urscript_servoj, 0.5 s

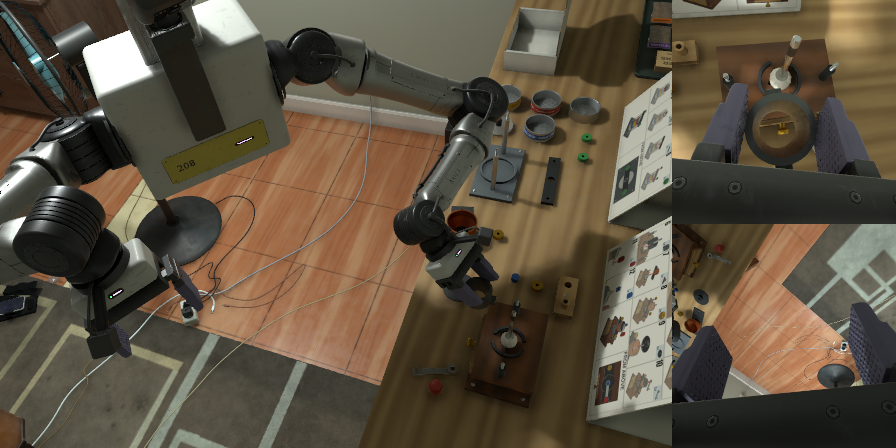R joints 110 40 -78 97 -75 98 60, 521 -168 587, 18 19 -96, 4 -98 -18, 94. L joints 36 57 -57 123 10 -87 -95, 504 338 223, 68 35 -64, 46 -89 0, 53. Torso joints 431. Camera 981 -41 1202, -60 17 -78, 42 90 -14
servoj([1.9246, 0.6957, -1.3626, 1.6880, -1.3036, 1.7018, 1.0483]) # right
rq_move(0) # right
servoj([0.6308, 1.0008, -0.9886, 2.1500, 0.1795, -1.5186, -1.6556]) # left
rq_move(110) # left
set_torso([0.431])

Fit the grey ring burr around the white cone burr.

servoj([0.7634, 0.9761, -0.9361, 1.9755, 0.3074, -1.4388, -1.8005]) # left
rq_move(137) # left
